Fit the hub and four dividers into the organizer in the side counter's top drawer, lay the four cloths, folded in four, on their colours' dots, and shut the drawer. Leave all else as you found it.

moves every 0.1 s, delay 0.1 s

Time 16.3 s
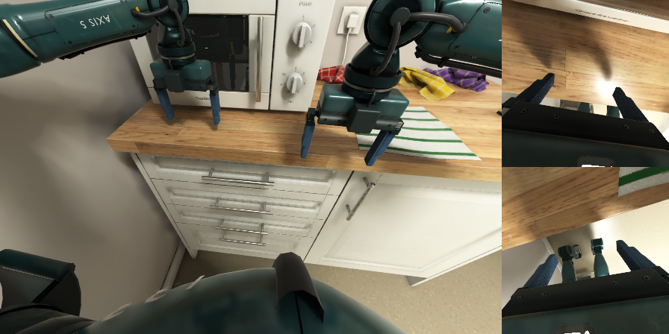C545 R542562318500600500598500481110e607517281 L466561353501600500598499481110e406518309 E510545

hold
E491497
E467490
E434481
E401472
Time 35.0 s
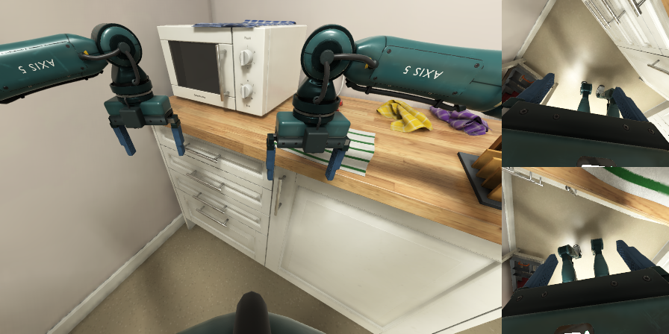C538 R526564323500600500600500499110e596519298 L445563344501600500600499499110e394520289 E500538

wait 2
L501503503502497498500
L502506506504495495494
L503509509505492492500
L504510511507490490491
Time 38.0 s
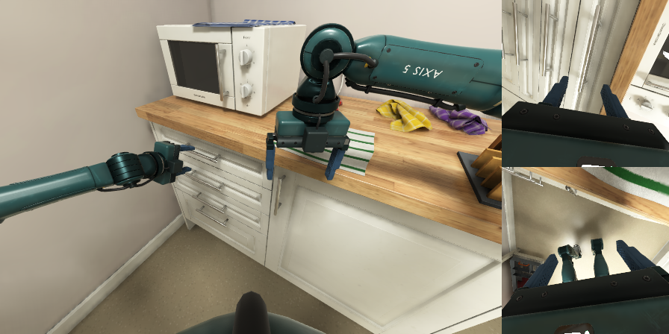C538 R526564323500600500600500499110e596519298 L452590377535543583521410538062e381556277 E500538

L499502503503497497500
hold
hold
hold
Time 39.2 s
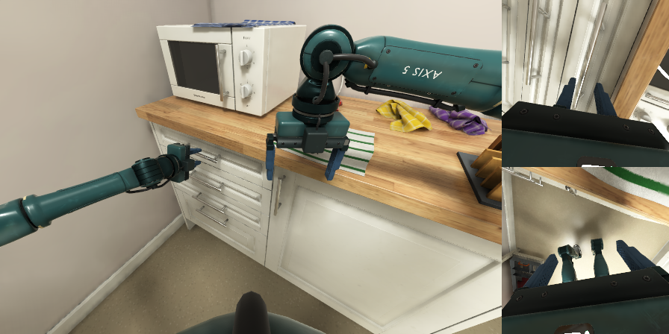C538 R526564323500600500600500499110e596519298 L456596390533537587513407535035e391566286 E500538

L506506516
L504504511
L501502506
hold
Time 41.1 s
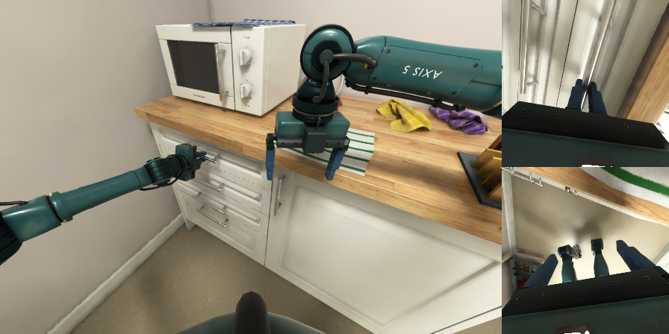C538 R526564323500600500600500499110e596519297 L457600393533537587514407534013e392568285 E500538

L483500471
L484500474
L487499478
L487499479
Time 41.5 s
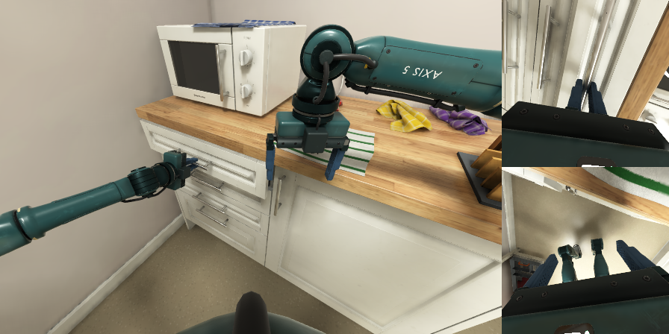C538 R526564323500600500600500499110e596519298 L451600384533537587515407534012e386568279 E500538

L487499478
L486499477
L487499477
L487499477
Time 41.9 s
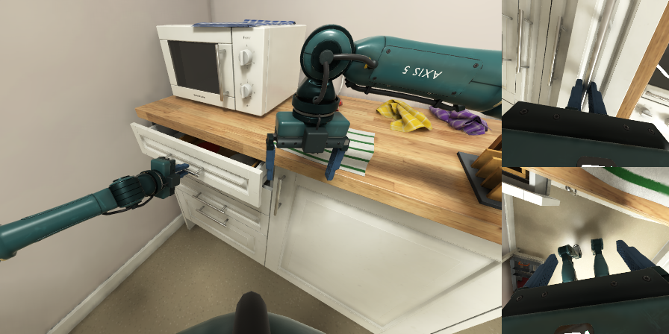C538 R526564323500600500600500499110e596519298 L445600374532537587514407534012e379569266 E500538

L487499478500500499500
L487499478
L487499478
L488499478
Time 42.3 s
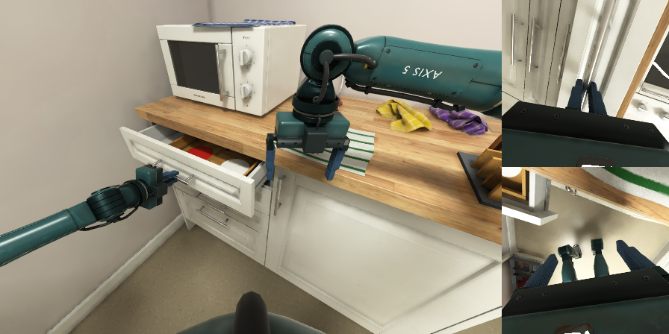C538 R526564323500600500600500499110e596519298 L439600364533537587514407534012e375570256 E500538

L488499478
L488499477
L488498477
L488498477
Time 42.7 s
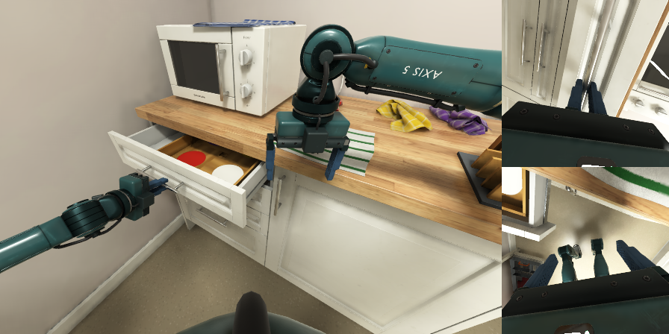C538 R526564323500600500600500499110e596519297 L434600356532537587514407534012e372569248 E500538

L489498478
L489498478
L490498478
L490498477499501499500
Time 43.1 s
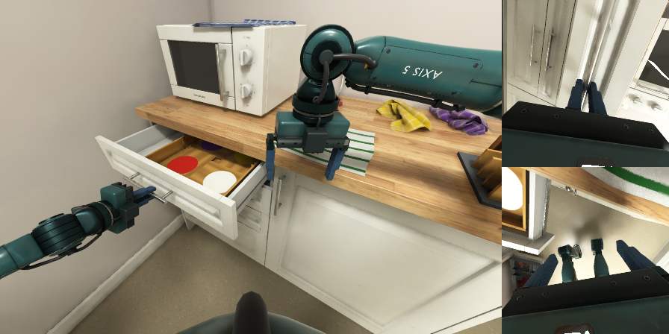C538 R526564323500600500600500499110e596519297 L427600346532537587514407534012e370565234 E500538

L490498478
L492498481
L495498485
L498498490
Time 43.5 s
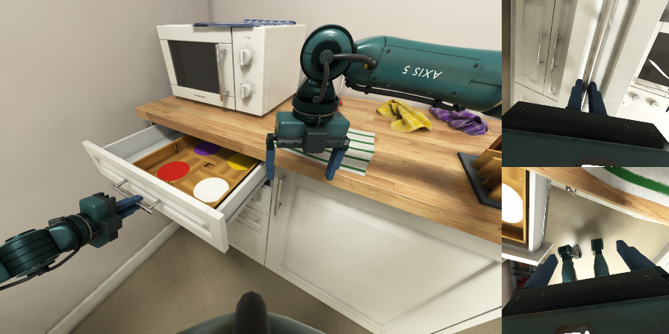C538 R526564323500600500600500499110e596519297 L422600338532537587515407534012e369561225 E500538

hold
hold
hold
L502498499 B500499500
L501498499 B499498500
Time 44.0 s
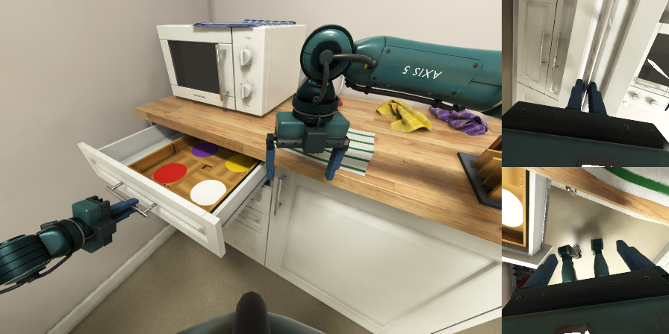C538 R526564323500600500600500499110e596519297 L421600336532538587515407535012e369561224 E500538

L498498501 B498495500
L496498502 B496493500
L494498503 B495491500
L492498504 B495489500
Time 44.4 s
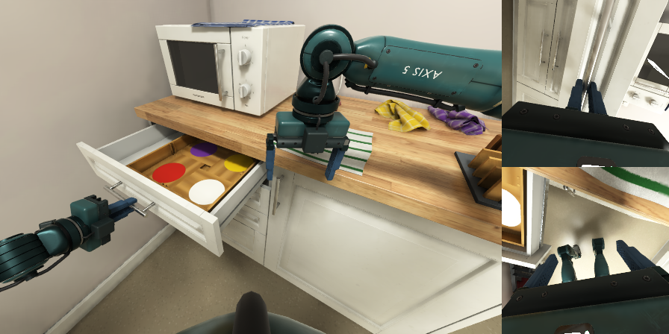C538 R526564323500600500600500499110e596519297 L419600337532538587515407535012e369559225 E500538

L491499504 B494488500
L490499505 B493487500
L489499506 B493486500
L489499505 B494486500
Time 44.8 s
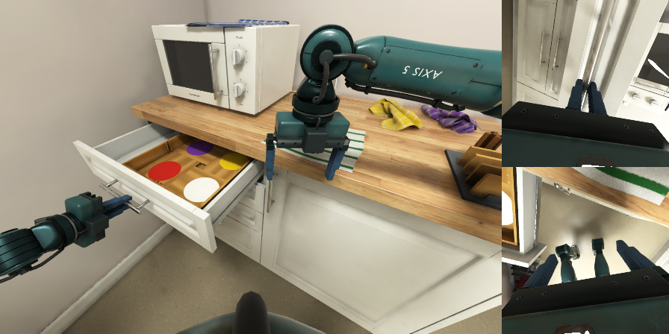C538 R526564323500600500600500499110e597519297 L413600340532537587515407534012e368555227 E500538

L490499505 B494487500
L491499505 B494488500
L492499505 B494488500
L494499504 B495490500
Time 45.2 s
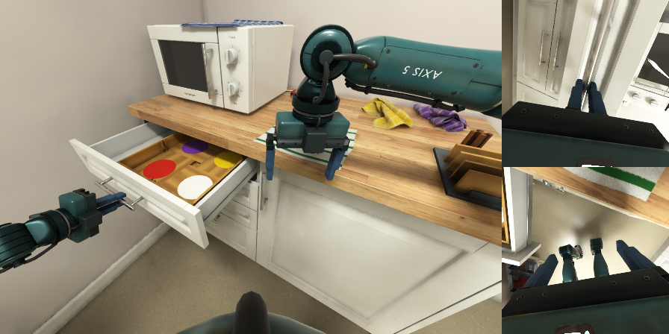C538 R526564323500600500600500499110e597519297 L408600343532537587515407534012e368552229 E500538

L496499503 B496492500
L499499501 B497494500
L501499500
hold
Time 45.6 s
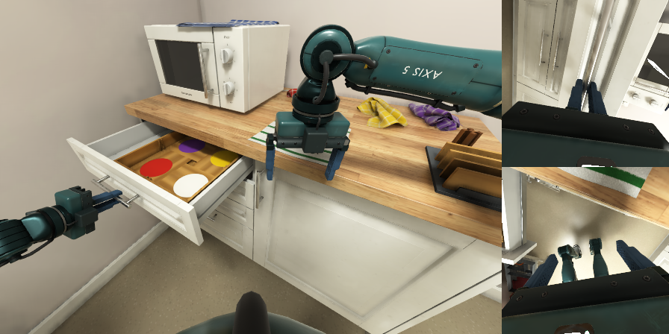C538 R526564323500600500600500499110e596519298 L405600345531537587515407534012e367551230 E500538

hold
L499500499500500500500
L498500498
L497500496
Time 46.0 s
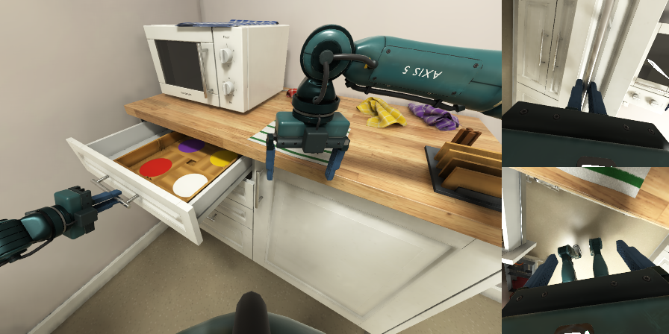C538 R526564323500600500600500499110e596519298 L405600344531537587516407534012e367551230 E500538

L496500495
L496500494
L495500494
L495500494
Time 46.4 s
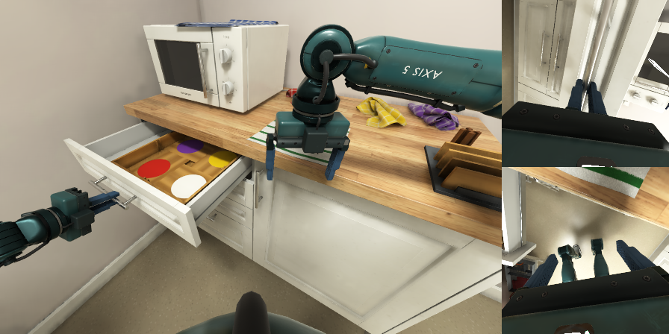C538 R526564323500600500600500499110e596519298 L403600343532537587516407534012e367550228 E500538

L495500495
L495501495
L495501496
L496501497
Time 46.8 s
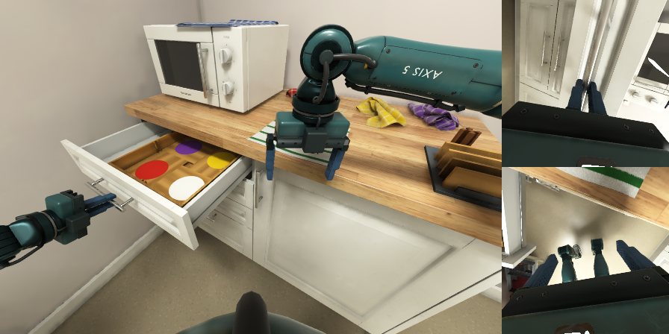C538 R526564323500600500600500499110e596519298 L402600341532537587517407534012e367549227 E500538

hold
hold
hold
E505500
E522499
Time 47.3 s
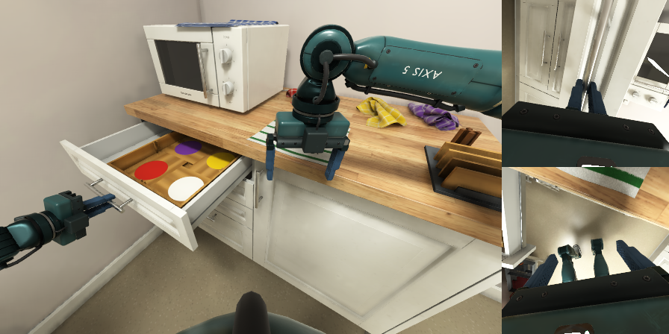C538 R526564323500600500600500499110e596519297 L402600341532537587517407533012e367549227 E500538

E551498
E584497
E615496
E638495
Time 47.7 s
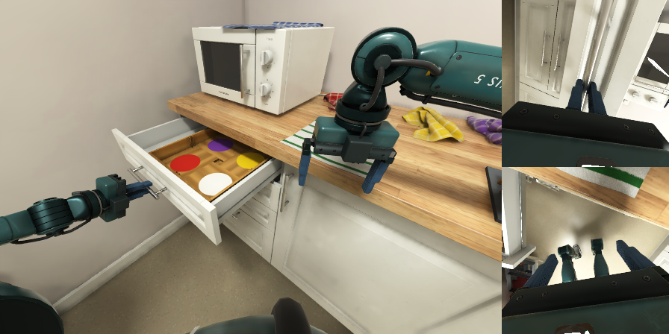C537 R552564311500600500595500470110e612520267 L439600364556537574525407527012e372550265 E517537

E653494
E658494
E653494
E638495
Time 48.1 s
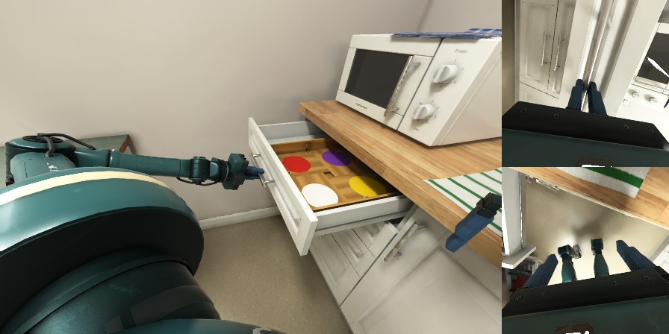C536 R589565270500600500564500423110e615520200 L522601376587537532536407509012e412550329 E550536

E614496
E583497
E549498
hold
